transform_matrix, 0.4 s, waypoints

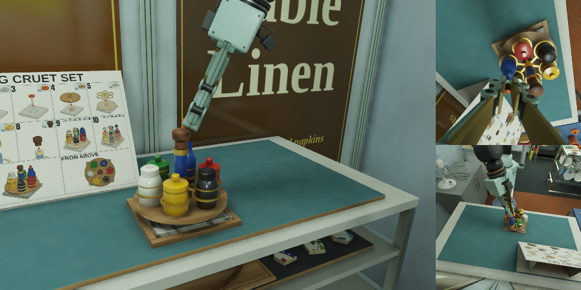R 815 162 208, 18 35 -92, -85 52 3, 12. Camera 174 451 381, 83 -45 -32, -47 -88 3
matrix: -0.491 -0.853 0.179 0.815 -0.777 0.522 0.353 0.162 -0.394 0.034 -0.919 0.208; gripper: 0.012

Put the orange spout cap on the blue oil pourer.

matrix: -0.453 -0.865 0.215 0.815 -0.778 0.502 0.379 0.161 -0.435 0.005 -0.900 0.201; gripper: 0.009
